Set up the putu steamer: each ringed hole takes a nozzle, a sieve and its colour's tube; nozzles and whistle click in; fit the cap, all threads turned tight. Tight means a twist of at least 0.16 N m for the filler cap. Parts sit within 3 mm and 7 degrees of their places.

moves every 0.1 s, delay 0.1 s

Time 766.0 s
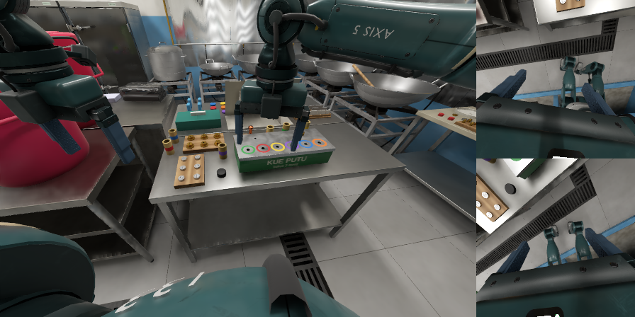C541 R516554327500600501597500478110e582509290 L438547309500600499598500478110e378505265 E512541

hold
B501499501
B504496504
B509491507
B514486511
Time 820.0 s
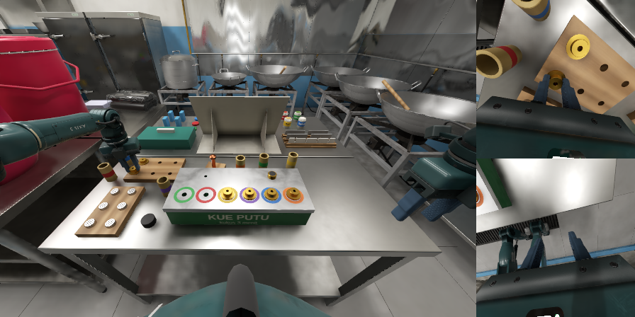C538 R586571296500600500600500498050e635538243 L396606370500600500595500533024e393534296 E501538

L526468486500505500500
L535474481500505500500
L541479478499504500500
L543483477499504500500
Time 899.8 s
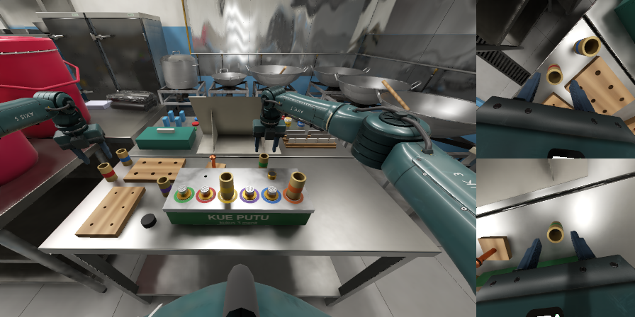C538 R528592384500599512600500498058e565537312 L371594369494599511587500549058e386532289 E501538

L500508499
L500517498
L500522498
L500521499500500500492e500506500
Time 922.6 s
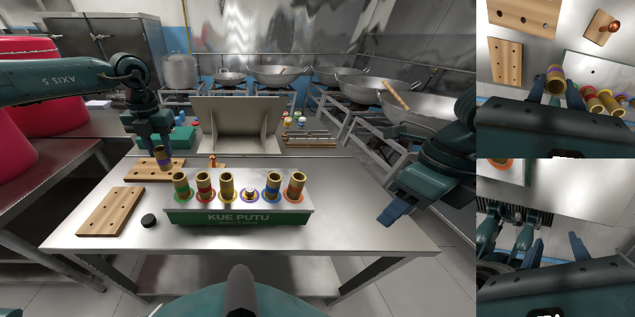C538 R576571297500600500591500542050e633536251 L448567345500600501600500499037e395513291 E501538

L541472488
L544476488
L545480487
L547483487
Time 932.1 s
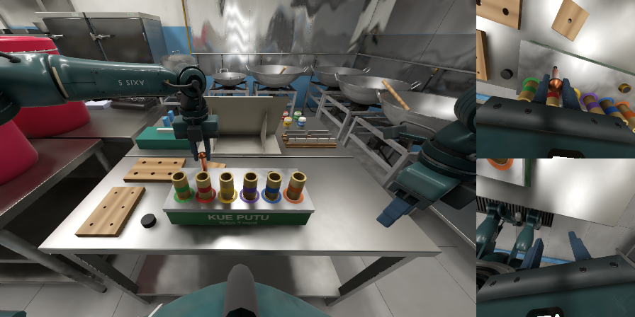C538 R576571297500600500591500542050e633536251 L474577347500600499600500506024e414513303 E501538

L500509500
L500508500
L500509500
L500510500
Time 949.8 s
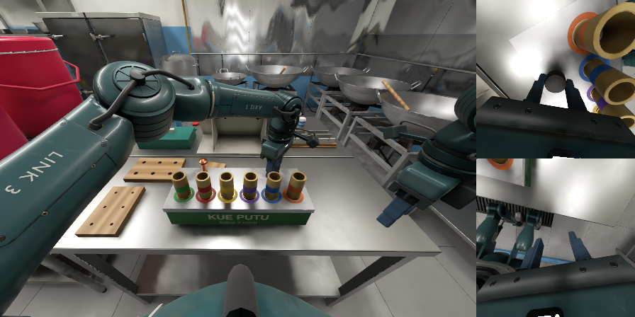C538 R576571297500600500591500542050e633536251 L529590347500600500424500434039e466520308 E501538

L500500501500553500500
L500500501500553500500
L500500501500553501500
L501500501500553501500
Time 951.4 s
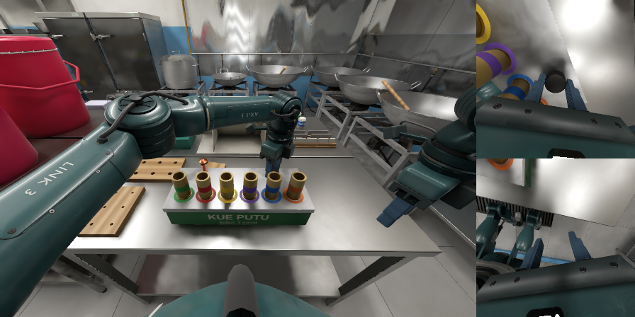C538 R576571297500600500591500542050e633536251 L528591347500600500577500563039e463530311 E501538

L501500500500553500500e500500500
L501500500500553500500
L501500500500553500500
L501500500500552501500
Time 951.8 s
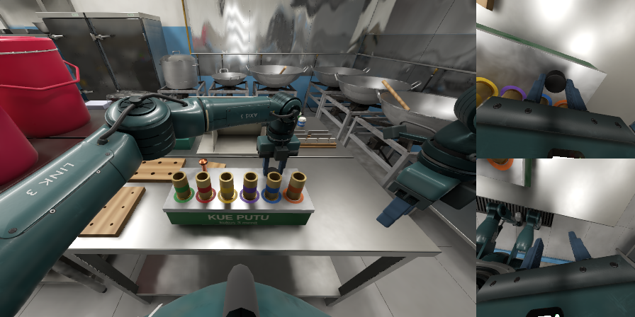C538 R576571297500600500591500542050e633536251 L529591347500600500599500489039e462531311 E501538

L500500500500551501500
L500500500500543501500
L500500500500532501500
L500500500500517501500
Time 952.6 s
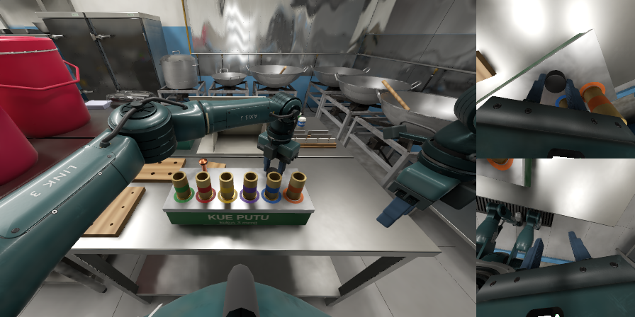C538 R576571297500600500591500542050e633536251 L529591347500600500570499428044e462532312 E501538

hold
hold
L500500500500499501500
L500500500500494500500
L500500500500487500500
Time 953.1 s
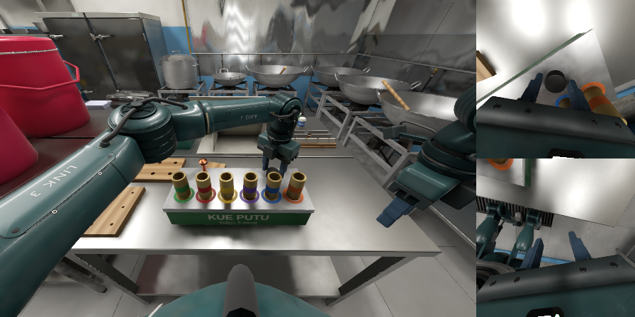C538 R576571297500600500591500542050e633536251 L529591347500600500571500430050e463532312 E501538

L500500501500474500500
L500500500500461500500
L500500500500452500500
L500500500500448500500
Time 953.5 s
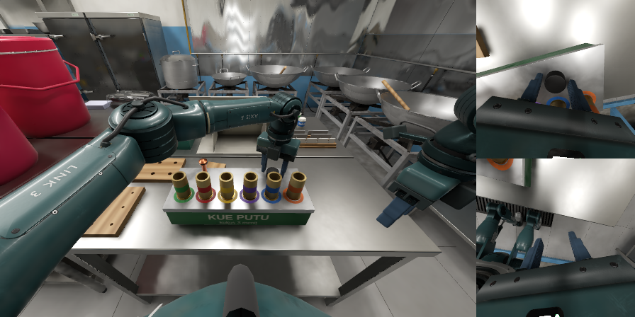C538 R576571297500600500591500542050e633536251 L529591347500600500592500460050e463532311 E501538

L500500500501447500500
L500500500501447500500
L500500500500446499500e500493499
L500500500500446499500
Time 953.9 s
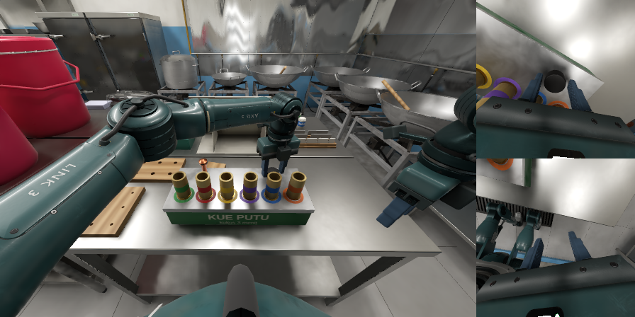C538 R576571297500600500591500542050e633536251 L529591347500600500593500537050e463531311 E501538

L500500500500446500500
L500500500500447500500
L500500500500446500500
L500500500500446500500
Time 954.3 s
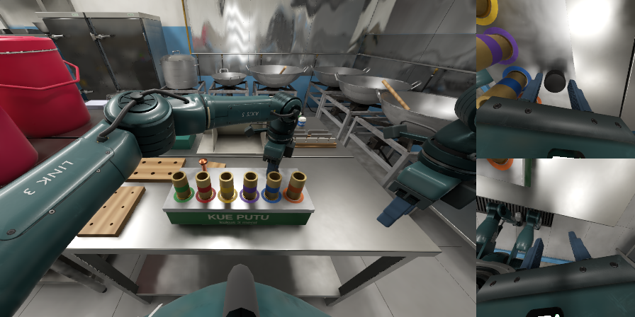C538 R576570297500600500591500542050e633536251 L529591347500600500527500596050e463528311 E501538

L500500500500446500500
L500500500501446500500
L500500500501447500500
L500499499500447499500
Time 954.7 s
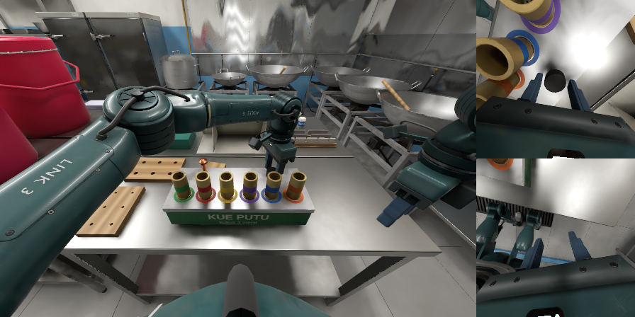C538 R576571297500600500591500542050e633536251 L529591347500600500449500586050e464526310 E501538

L500500500500446499500
L500500500500446500500
L501500500500447500500e504492497
L500500500500447500500
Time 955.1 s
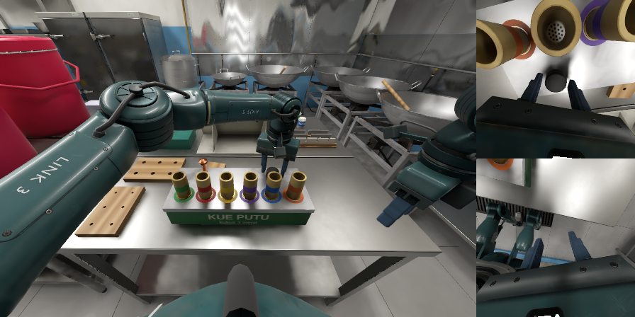C538 R576571297500600500591500542050e633535251 L529591347500600500402500522050e465524309 E501538

L500500500500446500500
L500500500500446500500
L500499500500446500500
L500500500500448500500
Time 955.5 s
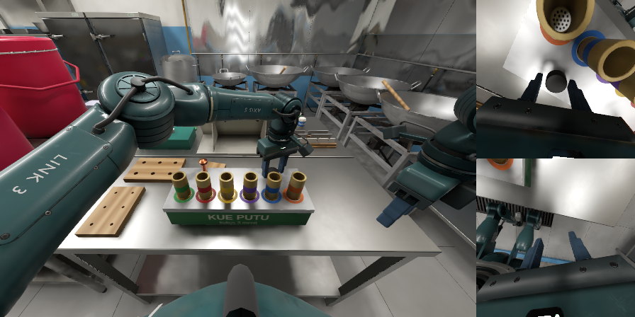C538 R576571297500600500591500542050e633536251 L529591347500600500417500444050e466521308 E501538

L500500500500457500500
L500500500500467500500
L500500500500483500500
L500500500500495500500
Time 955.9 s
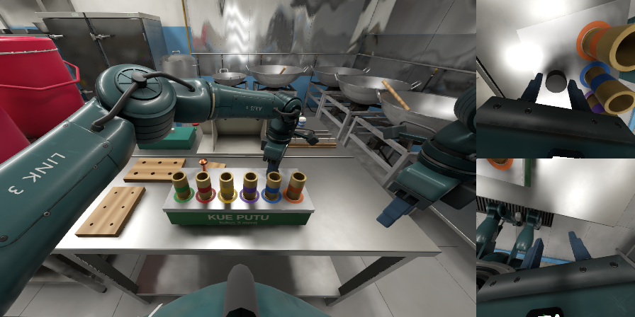C538 R576571297500600500591500542050e633536251 L529591347500600500462500408050e467520308 E501538

hold
hold
L500500500500500500460
L500500500500500500460
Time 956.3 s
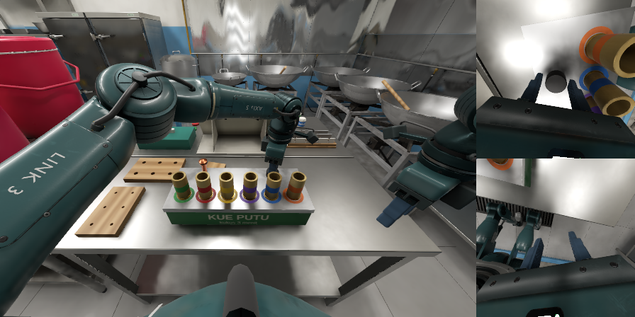C538 R576571297500600500591500542050e633536251 L529591347500600500463500407050e467520308 E501538

L500500500500500500460
L500500501500500500460
hold
hold
L500500501500505500500
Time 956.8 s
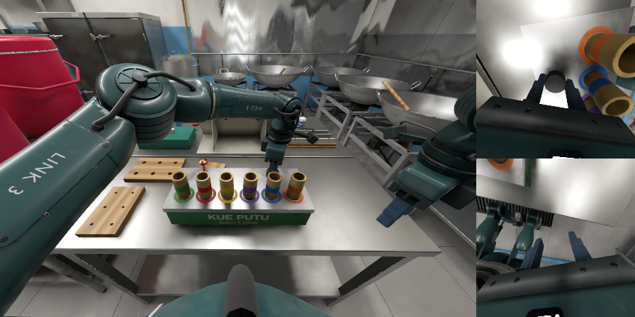C538 R576571297500600500591500542050e633536251 L529591347500600499463499407039e467520308 E501538

L500500501501514500500
L500500501500527500500
L500500501500541500500
L500500501500550500500
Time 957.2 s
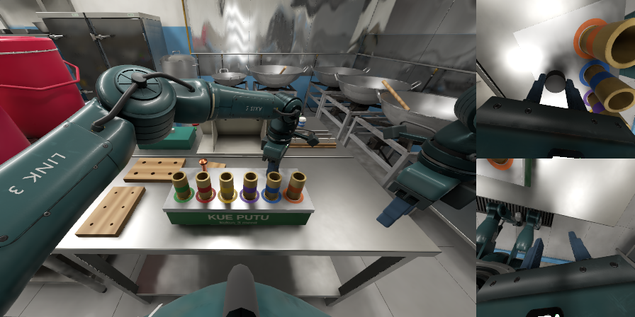C538 R576571297500600500591500542050e633536251 L529591347500600499444499417039e466521308 E501538

L500500501500553500500
L500500501500553500500
L500500502500553500500
L501500502500553500500
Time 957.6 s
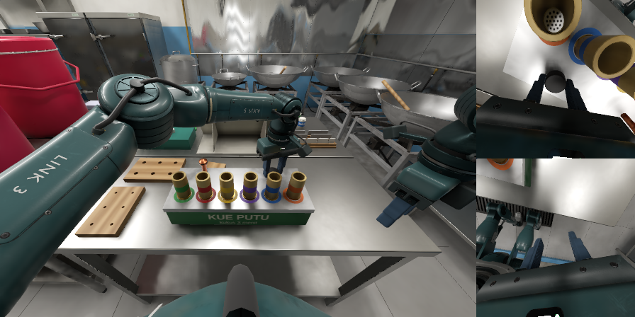C538 R576571297500600500591500542050e633536251 L529591347500600500401500488039e464524310 E501538

L501500502500553500500
L501500502500552500500
L501500502501553500500e500502501
L501500502501553500500
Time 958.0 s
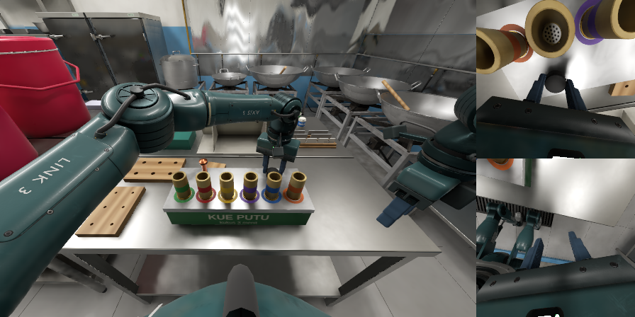C538 R576571297500600500591500542050e633536251 L529591347500600499422500562039e464526310 E501538

L501500502500553500500
L501500501500553500500
L502500501500553500500
L502500501500553499500
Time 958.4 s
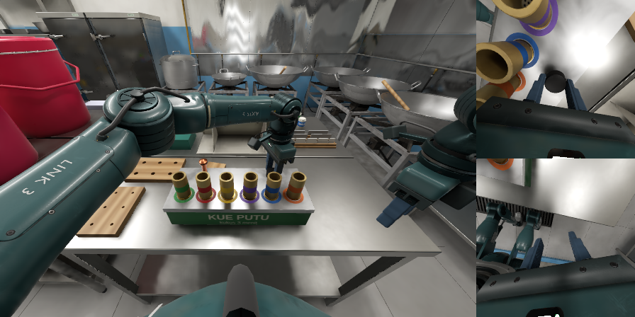C538 R576571297500600500591500542050e633536251 L528591347499600500490500599039e464528311 E501538

L502500501500553499500
L502500501500553500500
L501500501500553500500
L501500500500553500500
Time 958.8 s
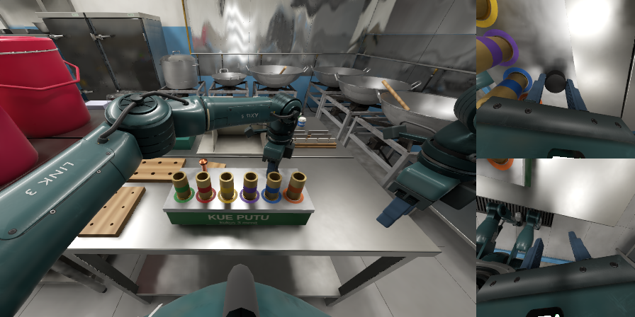C538 R576571297500600500591500542050e633536251 L529592347499600500563500577039e463530311 E501538

L501500500500554500500
L501500500499553500500
L501500500499552500500
L501500500500552501500
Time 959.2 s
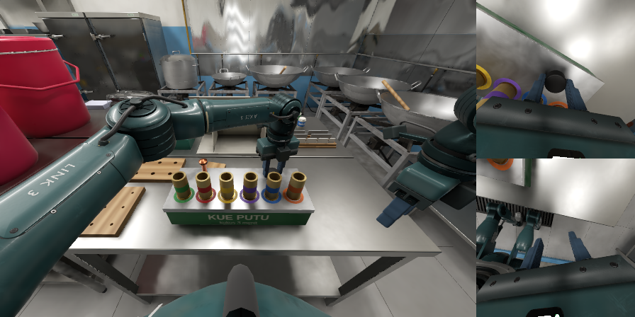C538 R576571297500600500591500542050e633536251 L529592347500600500600500509039e462532312 E501538

L501500500500553501500
L500500500500547501500
L500500500500538501500
L500500500500525501500
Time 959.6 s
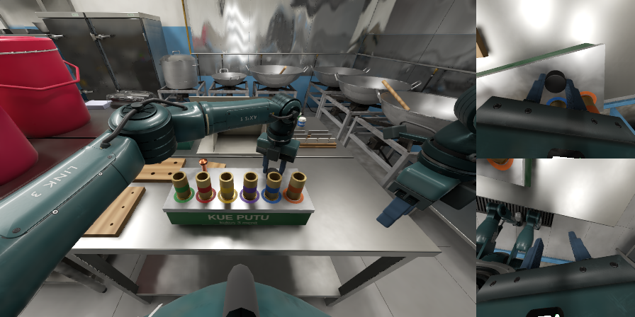C538 R576571297500600500591500542050e633536251 L529592347500600500580499440039e462533312 E501538

hold
hold
L500500500500501500500
hold
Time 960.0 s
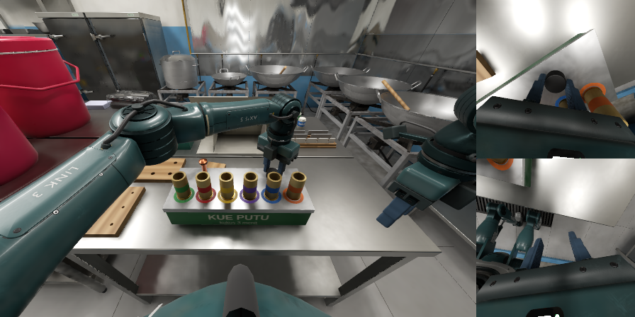C538 R576571297500600500591500542050e633536251 L529592347500600500570499428039e462533312 E501538

hold
L500500500500499501511
hold
L500500500500500500500
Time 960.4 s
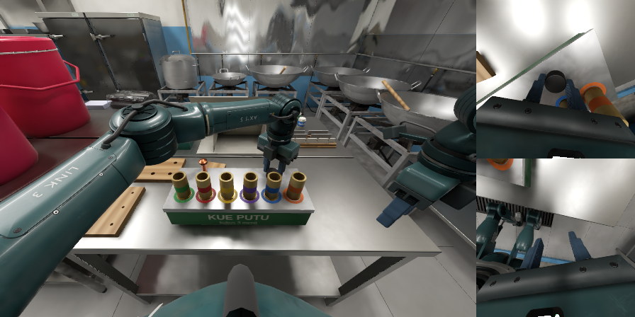C538 R576571297500600500591500542050e633536251 L529592347500600500570500428048e463533312 E501538

hold
L500500500500497500500
L500500500500491500500
L500500500500481500500e500495499
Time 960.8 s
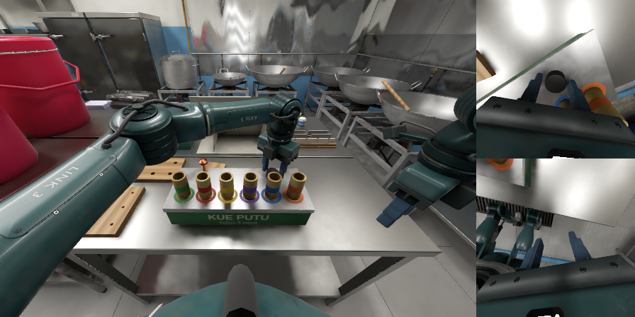C538 R576571297500600500591500542050e633536251 L529592347500600500572500431050e463533312 E501538

L500500500501467500500
L500500500501456500500
L500500500500450500500
L500500500500447499500
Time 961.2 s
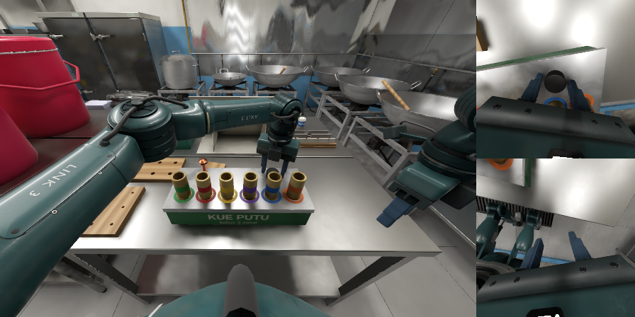C538 R576571297500600500591500542050e633536251 L529592347500600500595500468050e463531311 E501538

L500500500500446499500
L500500500500446500500
L500500500500447500500
L500500500500447500500
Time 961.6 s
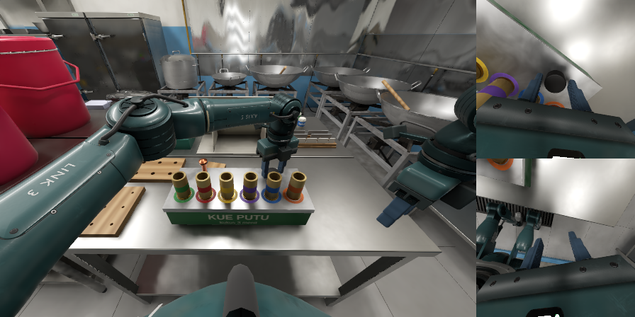C538 R576571297500600500591500542050e633536251 L529592347500600500583500556050e463530311 E501538

L500500500500446500500
L500500500500446500500
L500500500501446500500
L500500500501446500500e501492498
